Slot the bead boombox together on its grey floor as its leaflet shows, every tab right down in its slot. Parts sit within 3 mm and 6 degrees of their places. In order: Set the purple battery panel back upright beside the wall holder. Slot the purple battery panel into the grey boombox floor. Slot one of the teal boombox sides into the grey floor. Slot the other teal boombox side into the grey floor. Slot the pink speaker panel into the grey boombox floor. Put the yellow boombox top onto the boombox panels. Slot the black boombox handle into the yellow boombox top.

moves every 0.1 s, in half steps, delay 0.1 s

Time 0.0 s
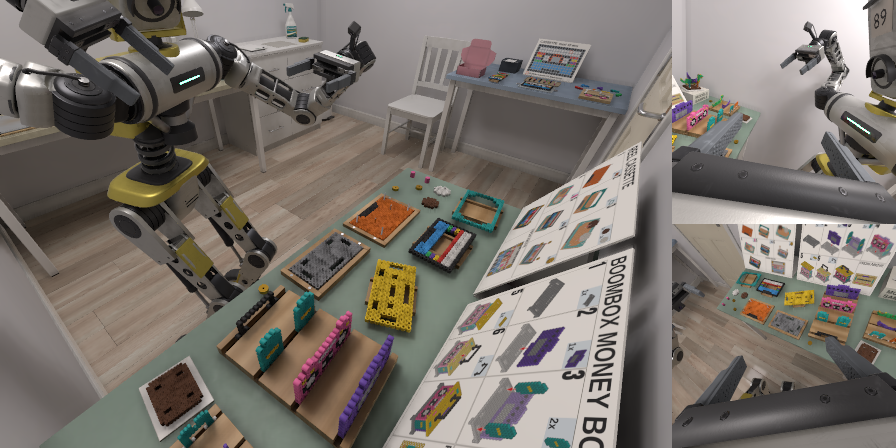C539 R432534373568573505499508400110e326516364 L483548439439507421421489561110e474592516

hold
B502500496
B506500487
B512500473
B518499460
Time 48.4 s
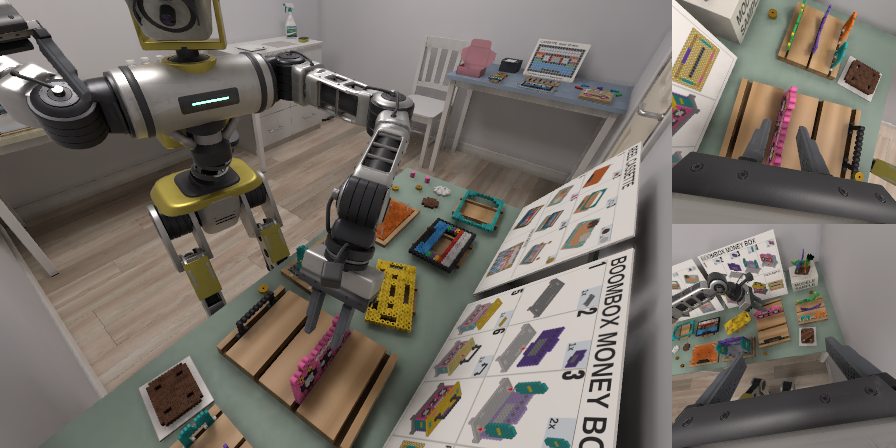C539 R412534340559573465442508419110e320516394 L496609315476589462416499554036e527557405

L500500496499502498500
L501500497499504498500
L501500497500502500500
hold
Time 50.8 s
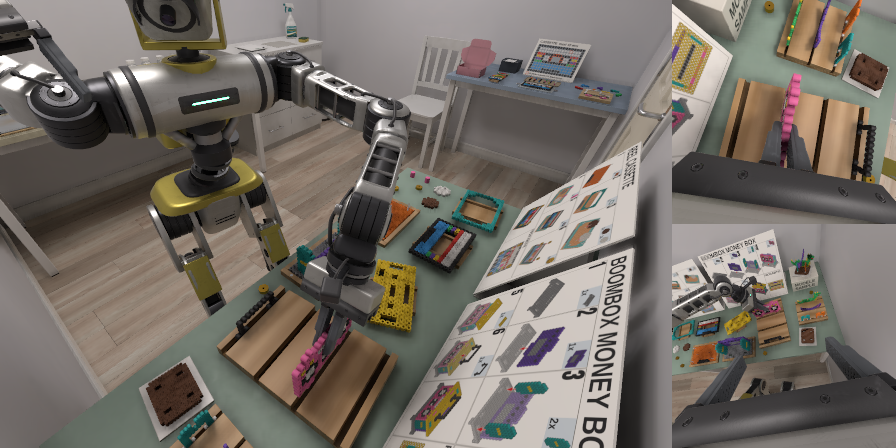C539 R412534340559573465442508419110e320516394 L496612313475590463417500556009e525559404

L498406522
L496424551500502500500
L492448576e543464556
L492474593500504500500
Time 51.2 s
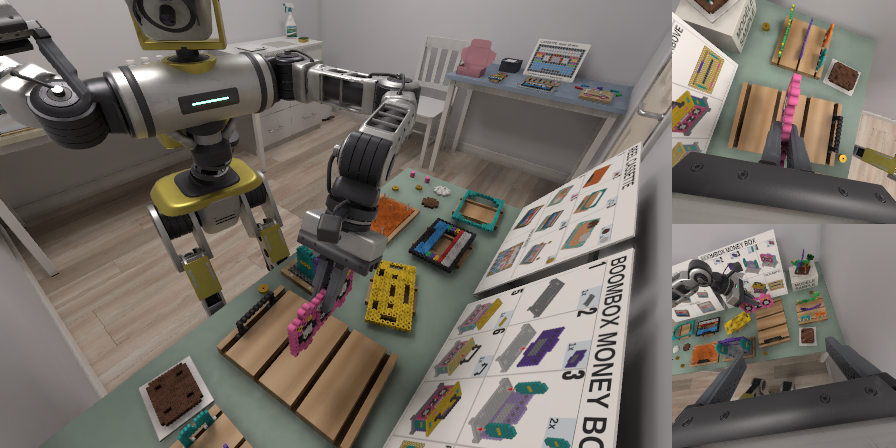C539 R412534340559573465442508419110e320516394 L495593324475589463418501557009e532548412

L491494600
L490502602501504502500
L490504602503506501500
L490504604
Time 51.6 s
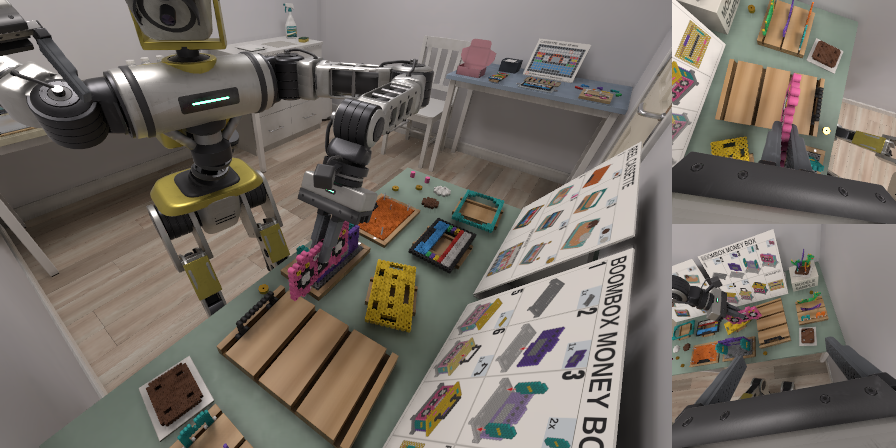C539 R412534340559573465442508419110e320516394 L493592343474589463419501559009e539547425

L490504604503504501500
L490502602501504502500
L489502600500504500500
L491504595500504500500
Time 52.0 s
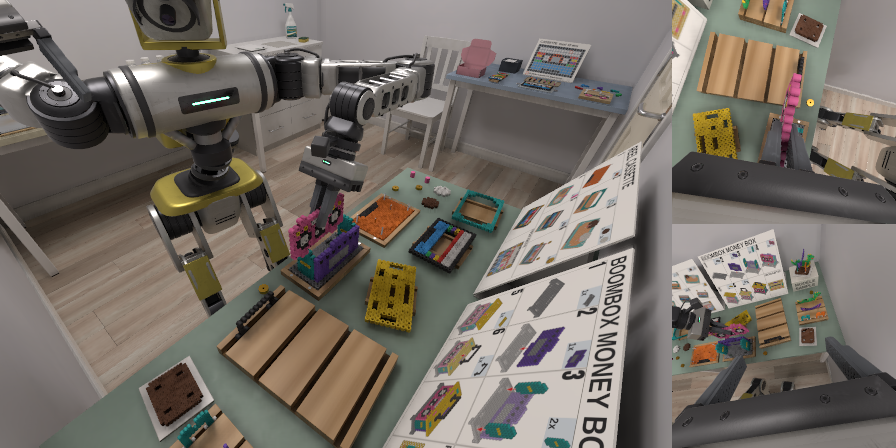C539 R412534340559573465442508419110e320516394 L491592365473589464421500561009e545548443

L492504585503504501500
L494502562e501498558
L496502540e496492536
L498502522500502500500e498498522
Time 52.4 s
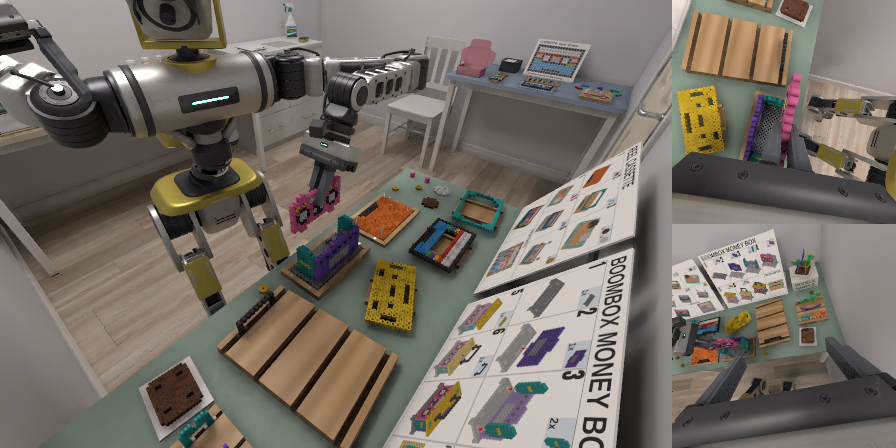C539 R412534340559573465442508419110e320516394 L490592381472589465422500563009e546548459

L498502511
L500500504
hold
hold
hold
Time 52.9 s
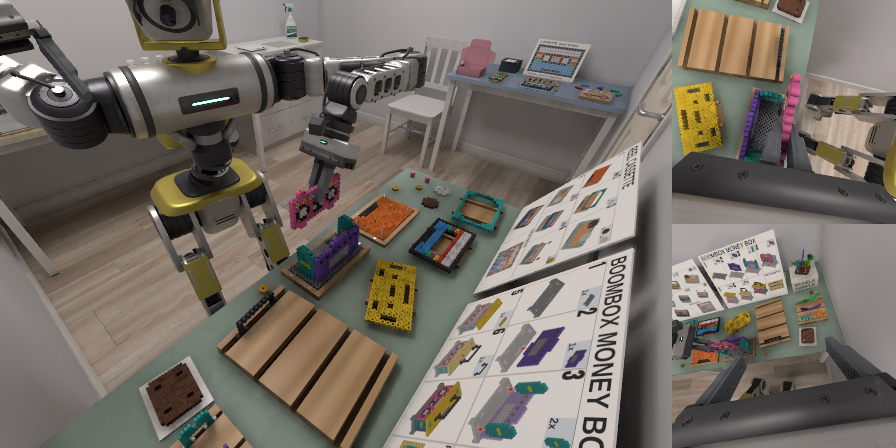C539 R412534340559573465442508419110e320516394 L489593384472589465423500563009e545548462

hold
L500516500
L498534501
L500556500
L502572499
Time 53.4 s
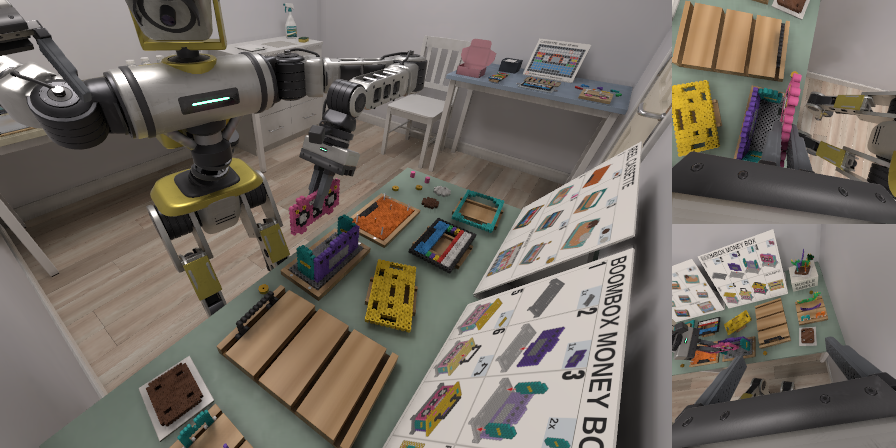C539 R412534340559573465442508419110e320516394 L489600384472590466423500563009e545551462

L504578499
L504574499
L502560499
L500542500e498514494
